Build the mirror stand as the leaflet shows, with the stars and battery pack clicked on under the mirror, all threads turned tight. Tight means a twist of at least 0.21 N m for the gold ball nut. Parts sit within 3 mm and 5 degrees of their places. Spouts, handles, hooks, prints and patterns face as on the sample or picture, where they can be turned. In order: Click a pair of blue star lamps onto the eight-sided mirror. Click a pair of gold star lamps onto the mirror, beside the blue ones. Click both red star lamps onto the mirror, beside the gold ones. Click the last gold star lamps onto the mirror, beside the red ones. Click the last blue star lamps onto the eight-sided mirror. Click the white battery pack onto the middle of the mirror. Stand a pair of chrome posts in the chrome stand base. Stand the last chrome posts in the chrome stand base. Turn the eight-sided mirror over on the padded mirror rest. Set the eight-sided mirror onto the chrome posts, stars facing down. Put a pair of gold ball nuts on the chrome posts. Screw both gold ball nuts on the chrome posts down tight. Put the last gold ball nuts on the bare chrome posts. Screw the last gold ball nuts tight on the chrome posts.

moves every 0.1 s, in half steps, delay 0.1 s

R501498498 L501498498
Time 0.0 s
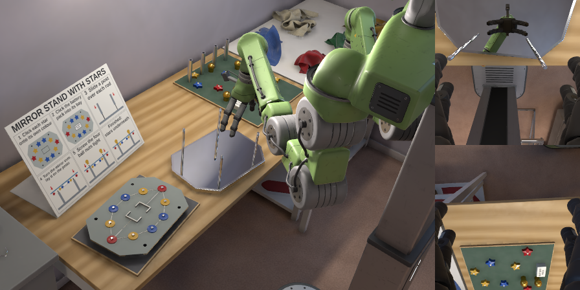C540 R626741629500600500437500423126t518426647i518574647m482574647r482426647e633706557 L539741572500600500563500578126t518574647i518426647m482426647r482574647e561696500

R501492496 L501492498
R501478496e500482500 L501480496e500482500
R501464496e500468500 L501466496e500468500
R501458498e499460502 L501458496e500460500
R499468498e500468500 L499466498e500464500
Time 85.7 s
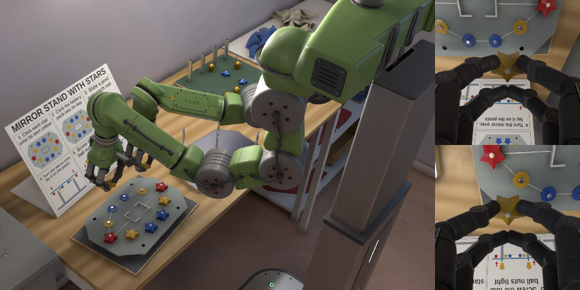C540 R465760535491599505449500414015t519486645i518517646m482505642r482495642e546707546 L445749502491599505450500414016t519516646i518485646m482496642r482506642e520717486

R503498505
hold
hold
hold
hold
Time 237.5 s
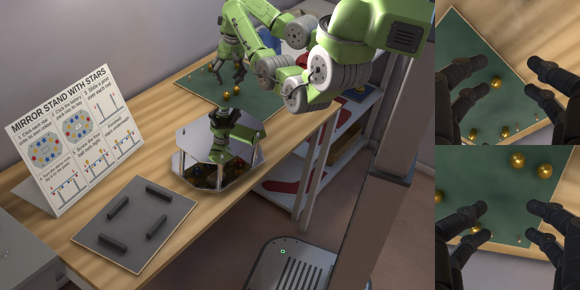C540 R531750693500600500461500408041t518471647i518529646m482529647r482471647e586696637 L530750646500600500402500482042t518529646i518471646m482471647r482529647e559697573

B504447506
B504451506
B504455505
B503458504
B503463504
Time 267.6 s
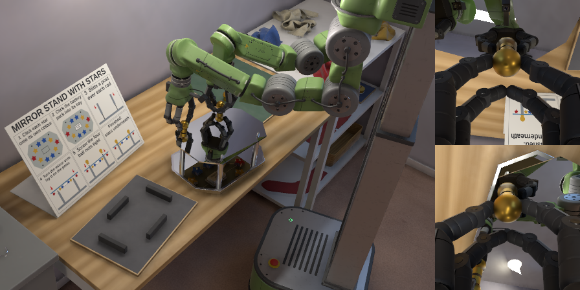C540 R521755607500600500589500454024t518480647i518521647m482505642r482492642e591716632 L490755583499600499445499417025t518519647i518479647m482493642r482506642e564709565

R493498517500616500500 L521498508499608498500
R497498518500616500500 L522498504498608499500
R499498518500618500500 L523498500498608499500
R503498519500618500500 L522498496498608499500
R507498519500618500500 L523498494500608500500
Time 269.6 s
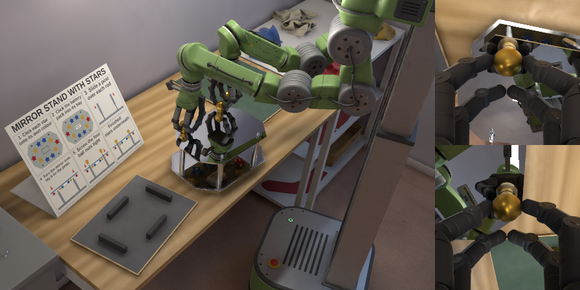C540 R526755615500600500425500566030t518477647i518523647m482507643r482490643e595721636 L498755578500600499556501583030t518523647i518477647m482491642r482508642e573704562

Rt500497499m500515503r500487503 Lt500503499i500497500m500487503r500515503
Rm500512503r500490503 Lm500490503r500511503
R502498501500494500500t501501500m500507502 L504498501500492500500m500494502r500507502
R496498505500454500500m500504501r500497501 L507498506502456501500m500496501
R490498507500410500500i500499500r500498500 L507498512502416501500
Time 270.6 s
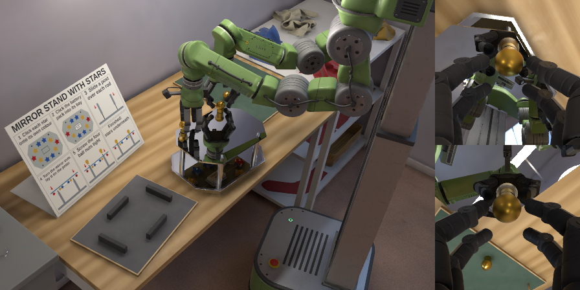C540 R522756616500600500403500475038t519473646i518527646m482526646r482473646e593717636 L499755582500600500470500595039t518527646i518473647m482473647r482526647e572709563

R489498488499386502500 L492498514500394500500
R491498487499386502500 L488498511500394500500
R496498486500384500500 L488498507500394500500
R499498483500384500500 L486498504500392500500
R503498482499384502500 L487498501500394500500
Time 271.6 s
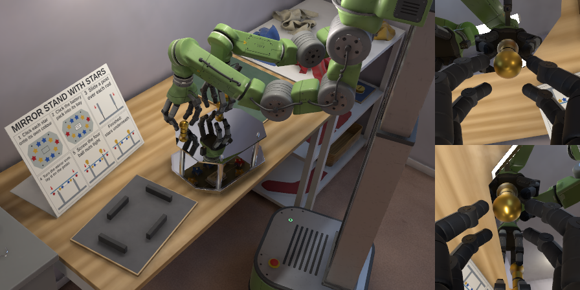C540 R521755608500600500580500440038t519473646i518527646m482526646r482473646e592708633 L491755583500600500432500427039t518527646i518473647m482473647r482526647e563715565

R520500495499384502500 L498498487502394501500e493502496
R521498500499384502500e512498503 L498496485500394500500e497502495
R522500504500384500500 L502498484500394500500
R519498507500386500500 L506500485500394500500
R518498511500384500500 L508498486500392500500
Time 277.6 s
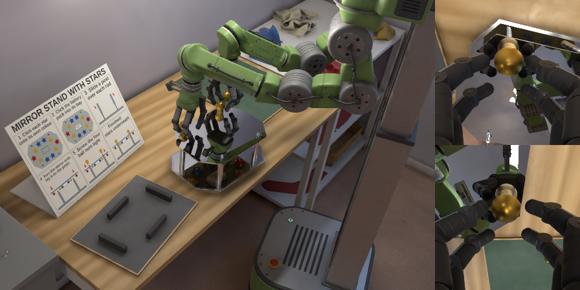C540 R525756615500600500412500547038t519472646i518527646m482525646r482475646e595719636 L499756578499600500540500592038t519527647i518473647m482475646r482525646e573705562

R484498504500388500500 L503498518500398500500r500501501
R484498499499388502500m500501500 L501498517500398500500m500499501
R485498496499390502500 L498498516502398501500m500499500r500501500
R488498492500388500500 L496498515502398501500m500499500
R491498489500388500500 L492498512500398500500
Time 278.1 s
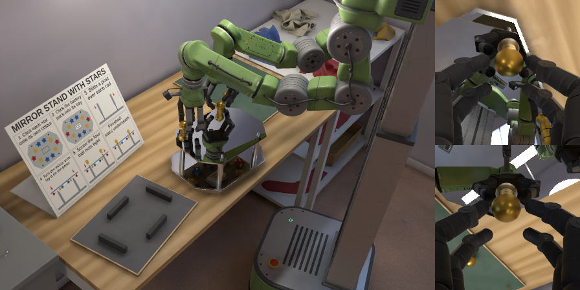C540 R521756615500600500414500448038t519473646i518527646m482527646r482474647e592714636 L498756583500600500449499586038t519527647i518473647m482474647r482526647e571710563

R491498487499388502500 L491498510500398500500
R494498486499388502500 L489498509500400500500
R498498485501388502500 L488498507500400500500
R502498484501388502500 L487498502500398500500
R507498483500390500500 L488498499499396502500
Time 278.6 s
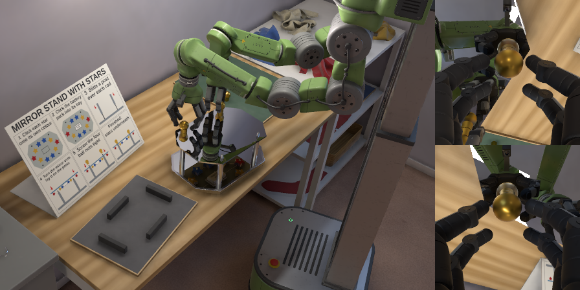C540 R519756612500600500491500400038t519473646i518527646m482527646r482474647e591710634 L495756585500600500402500520038t519527647i518473647m482473647r482527647e567713565

R509498484500390500500 L488498497499398502500
R512498487500388500500 L489498495502398501500
R516498488500388500500 L488498492502398501500
R517498490499388502500e504496499 L490498491500398500500e486504498
R518498495499388502500e506504500 L493498488500398500500e490500497
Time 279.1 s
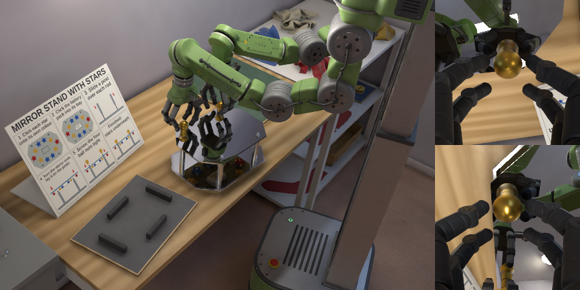C540 R521756607500600500587500450038t519473646i518527646m482527646r482474647e593707633 L491756583499600500434500425038t519527647i518473647m482473647r482527647e562716565

R521500500502388501500e506506502 L498498485500398500500e495498495
R520500502502388501500e504506499 L500498485500398500500e497500495
R519498505499388502500e504506501 L502498486500400500500e499500496
R518498509499388502500e507506504 L504498485500400500500e504500495
R517498513500388500500 L508498486499398502500
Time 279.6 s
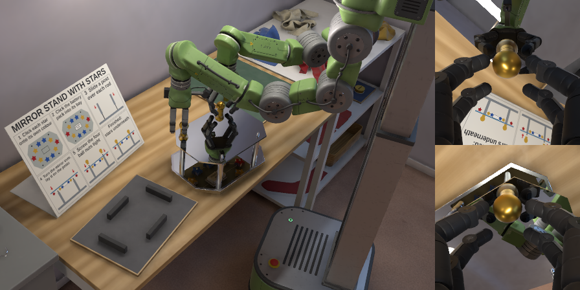C540 R525756607500600500592500540038t519473646i518527646m482527646r482474647e596709634 L490756580500600500513500401038t519527647i518473647m482473647r482527647e562716564

R515500515500388500500 L512498489499398502500
R512500516500388500500 L513498491502398501500
R508498517500388500500 L515498492502398501500
R503498519499388502500 L516498494500398500500
R499500518499394502500 L516498496500404500500
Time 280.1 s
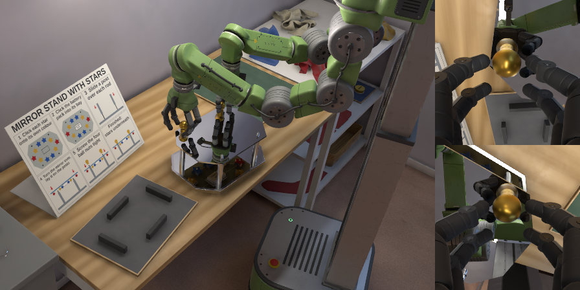C540 R528756611500600500513500599038t519473646i518527646m482527646r482474647e600706636 L492756576499600500588501452038t519527647i518473647m482473647r482527647e564720563

R501500513502424501500 L513498499500430500500
R500498506502456501500t500502500i500498500m500498500r500503500 L508498500500458500500t500496500i500503500m500503500r500497500
R501498502500480500500t500508500i500492500m500492500r500505500 L506500500500480500500t500494500i500506500m500505500r500495500
Rt500510500i500490500m500490500
Rt500504500i500495500m500495500r500505500 L504498501t500494500i500506500m500505500r500495500
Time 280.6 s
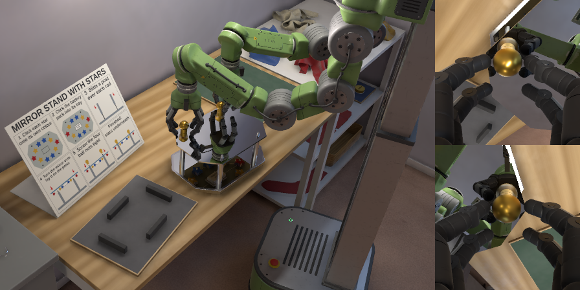C540 R527756613500600500454500589033t519475646i518525646m482525646r482476647e601703637 L495756576499600500600501507033t519524647i518475647m482475647r482525646e565721562

R501500502500500500500t500499500i500501500m500496500r500505500 L504498501500500500500i500501500m500505500r500495500
Rt500502499i500497499m500499500r500501500 L502498501t500499499m500505500r500495500
Rt500508498i500491497m500493498r500506498 Lt500496498i500507498m500503499r500497499
R504498501500508500500t500512496i500484495m500487495r500511495 L499498502500508500500t500491497i500514496m500508497r500492497
R506498493500546500500t500514495i500482494m500485494r500514494 L495498503500544500500t500487495i500519493m500513494r500487494
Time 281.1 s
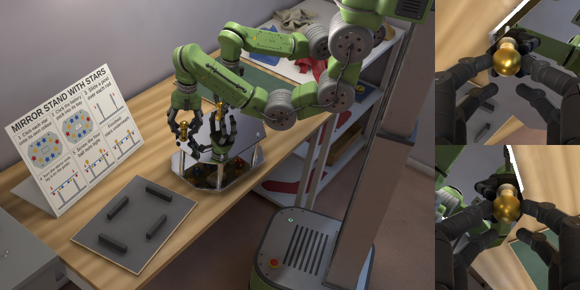C540 R527756614500600500454500589026t519479647i518521646m482515646r482483646e600704637 L495756576499600500600501507027t519521647i518478647m482482646r482517646e565721562

R506498487500588500500 L491496504500580500500t500487495m500512495r500488495
R502496484499608502500r500505499 L488496507500598500500t500486495i500519493m500509497r500491497
R501496484499610502500t500513496i500482494m500497499 L489496509500604500500m500504499r500496499
R498496485500610500500 L490496512500604500500
R494496486500612500500 L494496515500604500500
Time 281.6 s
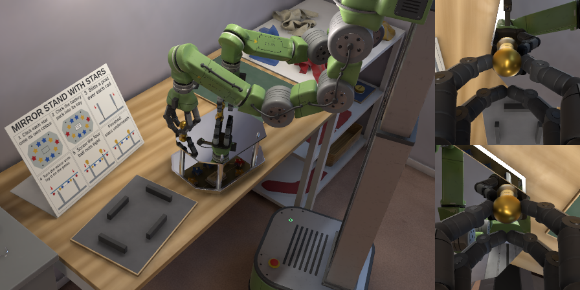C540 R528756610500600500535500594024t519480647i518520647m482505642r482492642e599708635 L491756577500600500576500435025t519519646i518479647m482493642r482507642e563718563

R491498489499612502500 L497496518500604500500
R488498490499612502500 L499496518500604500500
R487496494498612499500 L503496518500604500500
R486496498498612499500 L507496519500604500500
R485498502500612500500 L510496517500604500500
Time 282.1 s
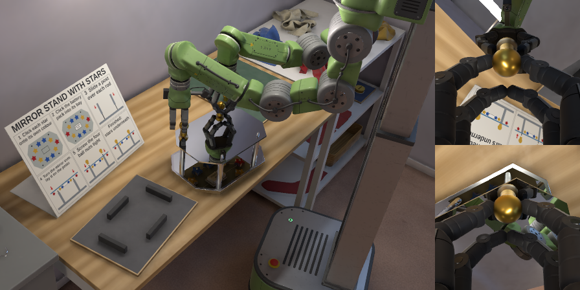C540 R524756607500600500596500528024t518480647i518521647m482505642r482492642e595711633 L489756580500600500500500400025t519519647i518479647m482493642r482507642e562714564

R486498504499612502500 L514496516500604500500
R487498509499612502500 L517496513500604500500
R488498511500612500500 L518498511498604499500
R490498514500612500500 L519498507498604499500
R493498517500610500500 L519496505500602500500
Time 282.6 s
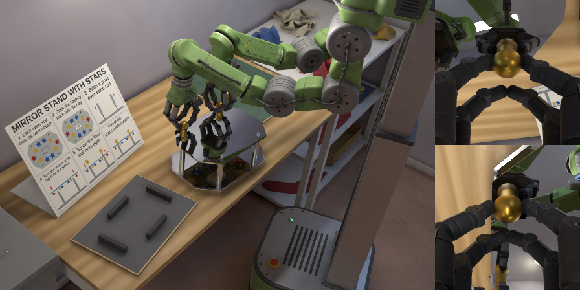C540 R520756609500600500565500424024t519481647i518521647m482505642r482492642e590714633 L492756584499600500413499451025t519519647i518479647m482493642r482507642e566710565

R497498518500612500500 L520496504500602500500
R499498518500612500500 L521496500498604499500
R503498518500612500500 L522496496498604499500
R507498519500612500500 L519498493498604499500
R510498517500612500500 L517498490500604500500
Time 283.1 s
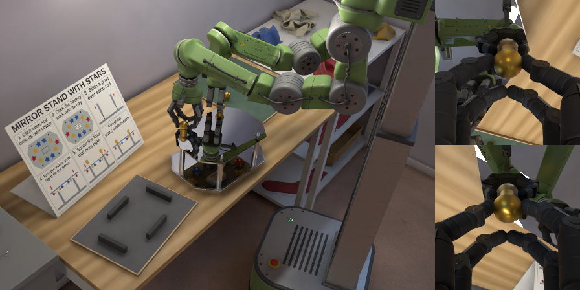C540 R519756612500600500479500402024t519480647i518521647m482505642r482492642e590717634 L496756585500600500406500534025t519520647i518480647m482493642r482507642e569708564

R513498514500612500500 L516496488499602502500
R515498513500612500500 L513496485498602501500
R516498509500612500500 L511498484498604499500
R519496505500612500500 L507496483498604499500
R521496500498612499500 L505496483500604500500
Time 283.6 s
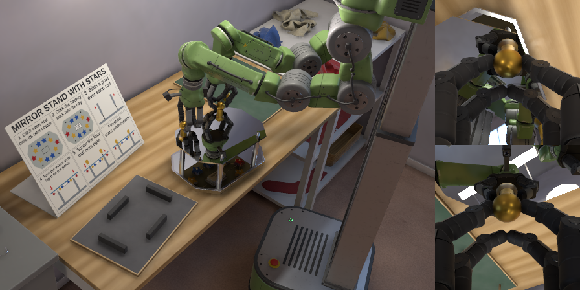C540 R522756616500600500402500478023t518480647i518519647m482505642r482492642e592722636 L499756581500600500484500599024t519520647i518480647m482493642r482507642e574703562

R521496493498612499500 L501496484500604500500
R517496490498604499500t501510497i500487495m500498499 L498498485499596502500t499490496i500514495m500502499r500498499
R512496493500572500500t500503499i500496499m500499500r500501500 L499496489499566502500t500497499i500505499m500501500r500499500
R507494496499534502500t500500499i500501500m500501500r500499500 L499496496500532500500t500501500i500499500m500499500r500501500
R504496499499512502500t500499500i500501500m500501500 L500496500500512500500t500501500i500498500
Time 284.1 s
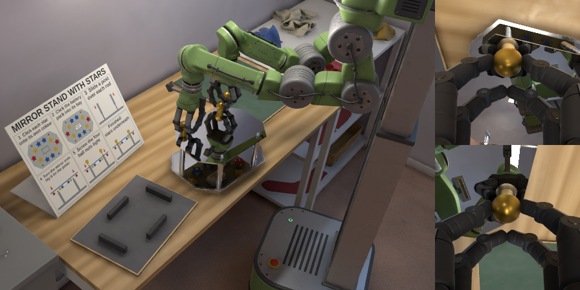C540 R526756615500600500417500556024t518479647i518519647m482506642r482492643e595722636 L498756578500600500555500583025t519520647i518480647m482493642r482507642e574700561

Rt500498500i500501500m500502500r500498500e500488500 Lt500501500i500498500m500498500r500502500e493530502
Rt500498500i500502499m500503500r500497500 Lt500502500i500498500m500497500r500503500
Rt500495499i500505499m500509501r500491501 Lt500505499i500495499m500491501r500509501
Rt500494500i500506500m500515503r500487503 Lt500506499i500494499m500486503r500514503
Rt500497499i500504500m500515503r500487503 Lt499503500i500496500m500486504r500514504
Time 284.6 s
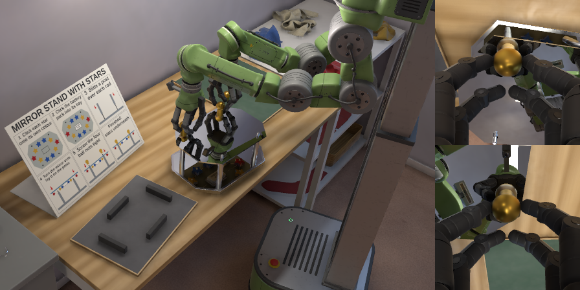C540 R526756615499600500420499560033t518474647i518524646m482512643r482486643e595721636 L498756578500600500560500580034t519525647i518475647m482487643r482513643e573703561

Rm500512503r500490503 Li500499500m500489503r500511503
R502498501500496500500t500501500 L504498501499494502500
R499498504501470498500m500504501r500497501 L505498505498468499500r500504501
R495496505501444498500r500498500 L506498510498442499500m500498501
R492496506498432499500 L505496512500428500500
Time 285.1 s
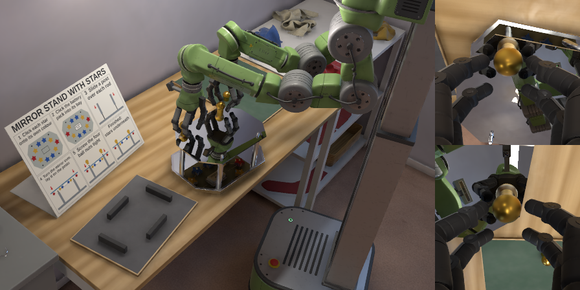C540 R526756615500600500412500547038t518473647i518527647m482526646r482474647e595720636 L498756578500600500546500589039t518527647i518473646m482474646r482526646e573704562

R493496504498432499500 L507498512500428500500
R495498503500446500500 L506498510500444500500
R497496503499466502500t501503500i500497500m500498500r500502500 L502496507500464500500t500496500i500503500m500503500r500497500
R499498502499482502500t501509500i500491500m500492500r500508500 L501498502500482500500t500490500i500508500m500509500r500492500
Rt500513500i500488500m500489500r500511500 Lt500487500i500512500m500513500r500488500
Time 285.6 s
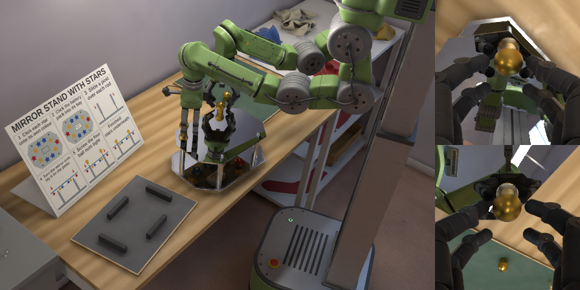C540 R524756616500600500400500504037t518473647i518527647m482526646r482474646e594718636 L499756580500600499500501600038t518526647i518473646m482474647r482526647e573706562

R502498501t500512500i500488500m500489500r500512500 L504498501499498502500t500492500i500512500m500512500r500488500
Rt500508497i500488496m500491497r500510497e500480500 Lt500490496i500511496m500511496r500490496
Rt500525486i500464480m500471483r500529483e500482500 L502498499500500500500t500474486i500534481m500530482r500470482
Rt500538474i500448460m500457466r500543466e500484500 Lt500460474i500550462m500543464r500457465
R502496501500500500500t500542471i500445454m500460466r500540465 Lt500457470i500553457m500539465r500461466
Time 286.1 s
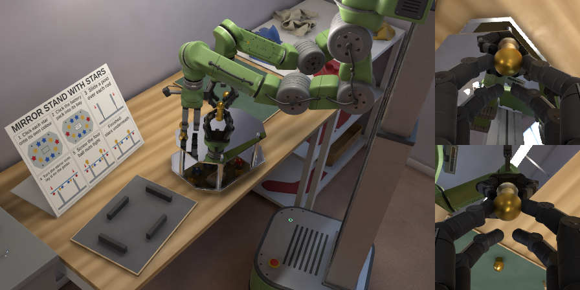C540 R523756616500600500400500500024t519480647i518521647m482508642r482492643e594718636 L499756581500600499496501600025t518520647i518480647m482494643r482507642e573707562

R502494501t500544471i500445454m500462469r500538469 Lt500455470i500554457m500539467r500461468
Rt500543471m500463470 Li500554457m500538468
R502494499500504500500 L501494498499504502500t500457471
R504494499500524500500 L501494496499524502500
R509494498499544502500 L500492492499544502500
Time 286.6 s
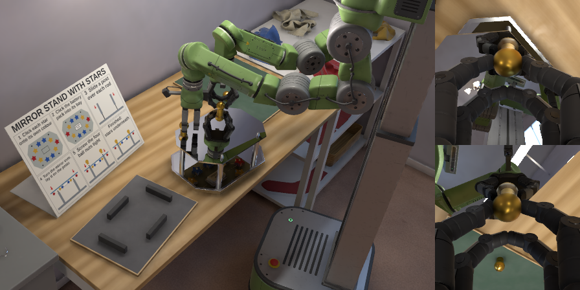C540 R524756616501600500400501503022t519481646i518519646m482505640r482496640e594718636 L499756581500600499499501600022t518519646i518481646m482496640r482504640e573707562

R511494497499556502500 L499492489500554500500
R509494496498558499500 L498494491500558500500
R509494496498558499500 L498494491499558502500
R507492496499556502500 L498492493499556502500
R505492495499542502500 L497492495499540502500
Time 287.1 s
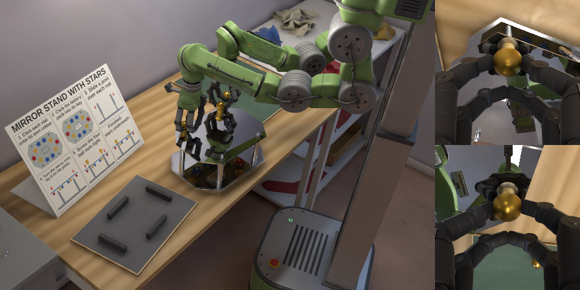C540 R526756616501600500413501550021t518482646i518519646m482505640r482496640e595720636 L499756578500600499547501588022t519519646i518480646m482495640r482504640e573704562

R503492497500526500500 L499492498501524502500
hold
R500492500499506502500
L502492501500502500500
hold
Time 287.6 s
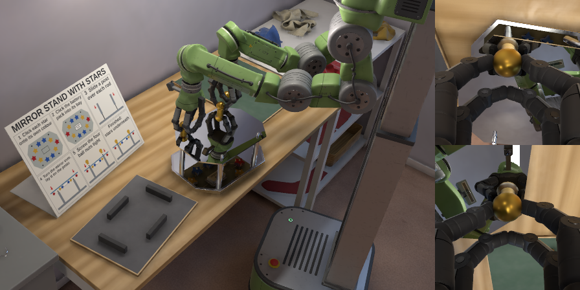C540 R527756615501600500422501562021t517482646i518519646m482505640r482496640e595721636 L498756578500600499559500581022t519519646i518481646m482495640r482504640e573703561

hold
R504498501500500500500
hold
hold
Rt502541473i499444454m500462469
R504498501500500500500
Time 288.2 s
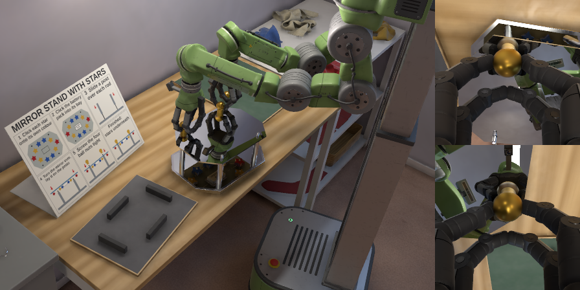C540 R527757615501600500421501561021t518482645i518519646m482505640r482496640e595721636 L498756578501600499559500581022t519519646i518481646m482495640r482504640e573703562

Ri499444454 Li501554456m500539467
Rm500463469r500537468 Lm500538467r500463468
Rt500541473m500464469r500536468 Lm500537467r500464468
Rt500540475i500446457m500466471r500534470 Lt499459473i500553459m500535469r500465470
Rt500521491i500468485m500483489r500517489 Lt499478490i500531485m500518488r500483488
Rt501500500i500499500m500503500r500497500 Lt500501500i500501500m500497500r500503500
Rt501499500i500501500m500505500r500495500 Li500499500m500495500r500505500
Rt501499500i500501500m500505500r500495500 Lt500501500i500499500m500495501r500505501
Rt500499499i500501499m500504500r500496500 Lt500500499i500499499m500495500r500504500
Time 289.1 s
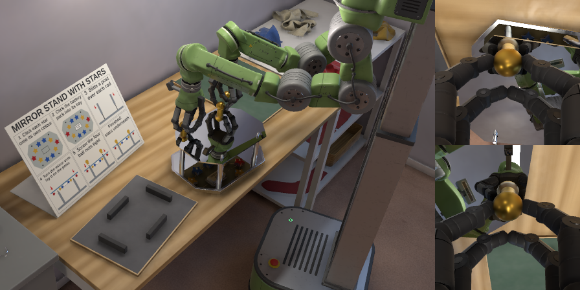C540 R527756615501600500421501561025t518480646i518522647m482507640r482493640e595721636 L498756578500600499560500580027t519521647i518479647m482493641r482507640e573703562

Rt500497500i500502500m500504501r500496501 Lt500501499i500498499r500504500
Rt500493500i500505500m500513504r500487504 Lt500506499i500494499m500487503r500513503
Rt500492501i500505500m500514505r500485505 Lt499507500i500493500m500486505r500515505
Rt500496501i500503500m500513505r500487505 Lt499505500i500496501m500487505r500513505
Rm500508503r500492503 Lt499500501i500500501m500492503r500508504
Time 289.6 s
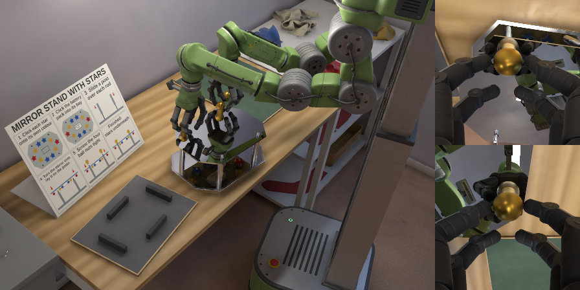C540 R527756615501600500421501561036t518474646i518526647m482519643r482481644e595721636 L498755578500600499560500580038t519527646i518473646m482481643r482519643e573703562

Rt500501500
Rt500501500 Lt500498500r500502501
hold
R502498501
Rt500499500m500501500 Lt500501500
R500494500499502502500t500498500i500502500m500502500r500498500 L502496501t500502500i500498500m500498500r500502500
R498486499499504502500 L502492501t500502500
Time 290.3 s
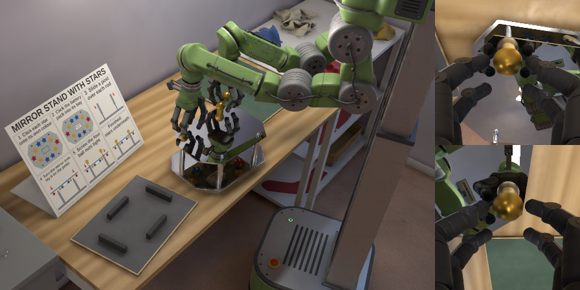C540 R527756615501600500421501561038t518473647i518527647m482527646r482473647e595721636 L498756578500600499560500580038t518527646i518473647m482473646r482527647e573703561

R500476500499504502500 L502480501
R502470501 L504468501
R502460513500496500500 L505448504500496500500
R502450536500486500500 L507428510500490500500
R504462568500476500500 L512428524499476502500e491490510
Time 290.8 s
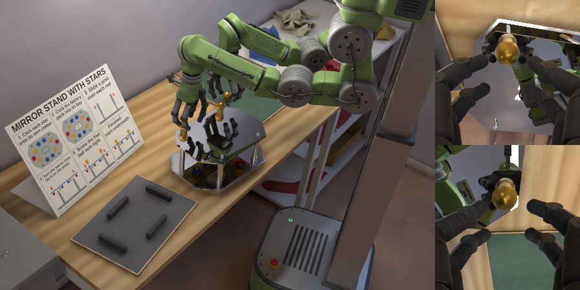C540 R526749617500600500421500561041t518471647i518529647m482528646r482471647e595715636 L498747578500600500558500581042t518529646i518471647m482471646r482529647e573700562

R504492597500464500500 L522444541500458500500e494504515
R501516613500458500500 L527468558500440500500
R501522615500458500500 L533488568500428500500
R501522613502458501500 L536498572500422500500
R501522613502456501500 L538500573500420500500
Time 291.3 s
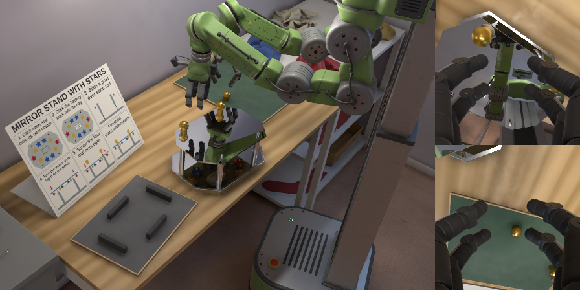C540 R526749644500600499405501531042t518471647i518529647m482529646r482471647e598712645 L504737591499600499512501599042t518529646i518471647m482471646r482529647e573699565

R501522613502456501500 L536498571502420501500
R501522613502458501500 L536498571502420501500
R503522613502458501500 L536498572502420501500
R501520613502458501500 L536500572502420499500
R502520611502456501500 L536498572502420499500
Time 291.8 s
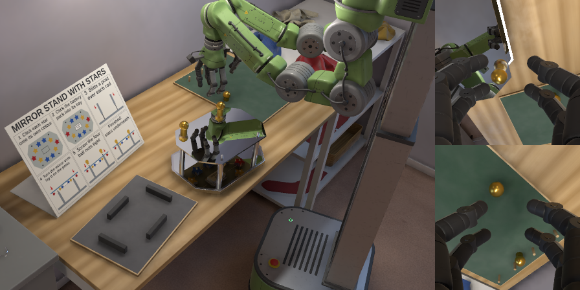C540 R526755674500600500400500491042t518471647i518529647m482529646r482471647e598712656 L513737611499600499442500581042t518529646i518471647m482471646r482529647e574703572

R502522611500456500500 L536500571502420501500
R502522611502458501500 L536498571502420501500
R502520611501458502500 L536498571502420501500
R501518606501458502500 L536498571502420501500
R500518602502460501500 L536500571502420499500
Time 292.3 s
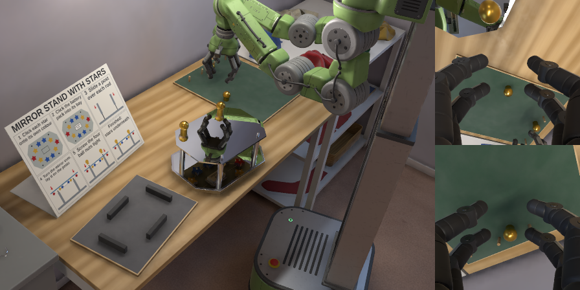C540 R526762704500600499412500453042t518471647i518529647m482529646r482471647e594710668 L523737631499600500402499521042t518529646i518471647m482471646r482529647e574703580

R502514582502468501500 L536498571502420499500
R501508554502478501500 L536498571501418498500
R501504525502488501500 L536498571502418501500
R500500506 L535498568502420501500
Re501480498 L535498566502420501500e504470538
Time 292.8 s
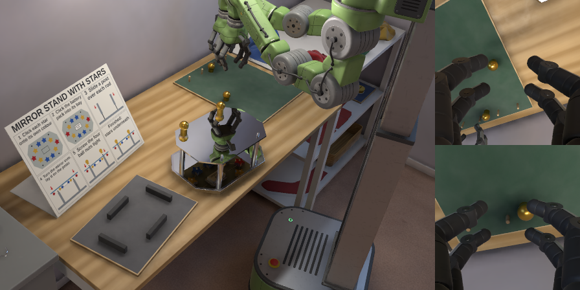C540 R526765721500600500424500435042t518471647i518529647m482529646r482471647e590706678 L532737651499600499414499449042t518529646i518471647m482471646r482529647e574702591

R501496496e500480500 L535500568502420501500
L532526563504428501500
L527564551502440499500
L518594532502460499500
L507606510
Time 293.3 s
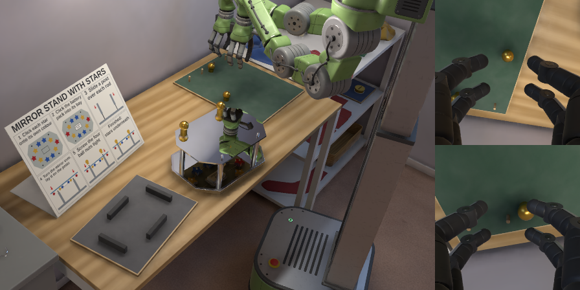C540 R526765721500600500424500435042t518471647i518529647m482529646r482471647e590704678 L540746667500600499461499408042t518529646i518471647m482471646r482529647e575703602

L501594496504496501500
L500566494
L500536494
L501512496
hold
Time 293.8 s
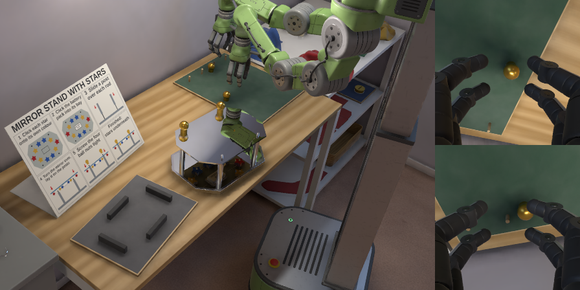C540 R526765720500600500424500435042t518471647i518529647m482529646r482471647e590704678 L540765668500600500465500406042t518529646i518471647m482471646r482529647e576714601

Le498468499
hold
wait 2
R500498494 L500498494
R500498494
hold
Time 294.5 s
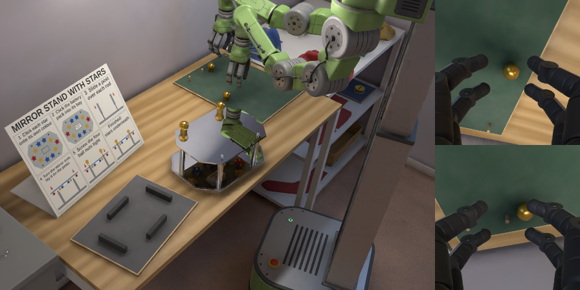C540 R525765720500600500424500435042t518471647i518529647m482529646r482471647e590704677 L540765668500600500465500406042t518529646i518471647m482471646r482529647e576715600

R501496496 L501498496
Le498468499
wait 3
B506501500
B517503500
B527505500
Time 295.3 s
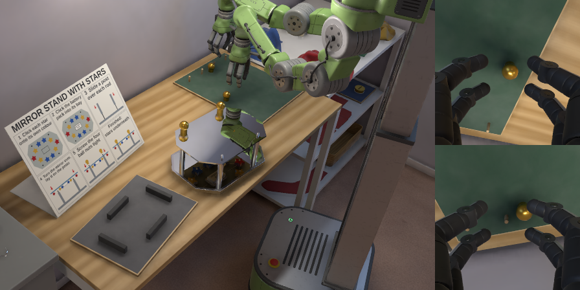C540 R525764720500600500424500435042t518471647i518529647m482529646r482471647e589704677 L539764667500600500465500406042t518529646i518471647m482471646r482529647e575715600

B531506499
B527505499
B515502500
hold
hold
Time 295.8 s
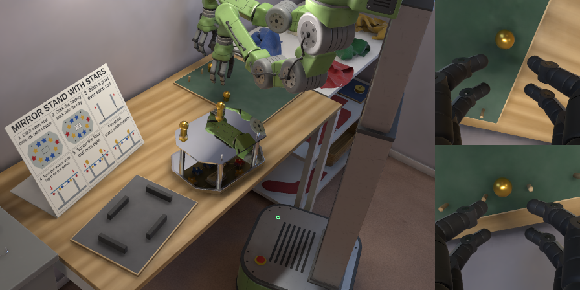C540 R510766723501600500424501435042t518471647i518529647m482529646r482471647e576704680 L524766670501600500465500406042t518529646i518471647m482471646r482529647e562715603

R516490496
hold
hold
hold
R497500497500500500500
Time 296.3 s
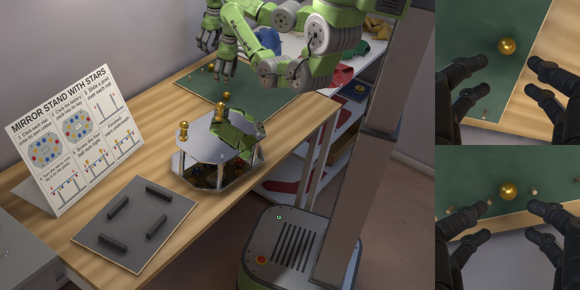C540 R512765723500600500424500435042t518471647i518529647m482529646r482471647e576704680 L527765670500600500465500407042t518529646i518471647m482471646r482529647e563715603

hold
R509494496
R505496497e495508503 Le497510503
R501504498 L501506498
R502514501 L500516500
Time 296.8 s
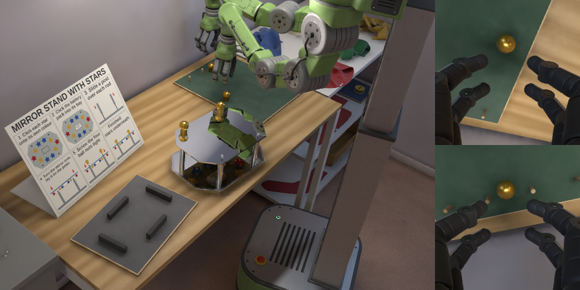C540 R513765723500600500424500435042t518471647i518529647m482529646r482471647e577705680 L527764670500600500465500406042t518529646i518471647m482471646r482529647e563716603

R504518501 L501520502
R508520502 L506522502
R508512500 L506512500
R504504499
hold
